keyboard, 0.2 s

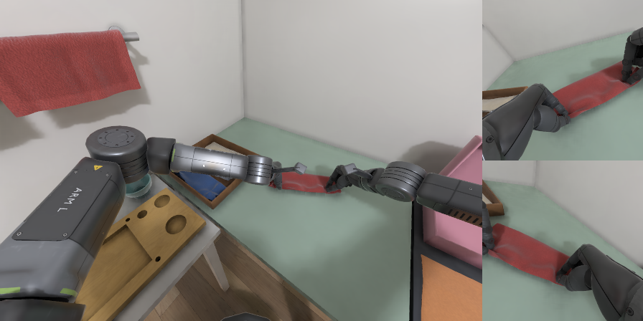R 299 466 368, -29 95 10, 18 -5 98, 0, tips 14 41 125, 17 51 126, 6 44 65, -10 41 58, -22 41 52. L 126 467 389, 30 95 -1, -21 6 -98, 0, tips 16 -38 125, 16 -52 126, 7 -45 63, -10 -41 57, -22 -42 51. Base. Head 12 32. Camera 1264, -2 66 75, 100 4 0

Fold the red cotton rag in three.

R> a1 r5 w1 z14 thumb -1 -16 1 index -2 17 2 middle 0 0 4 ring 0 -1 6 little 1 -1 5 L> ring 0 -1 -1
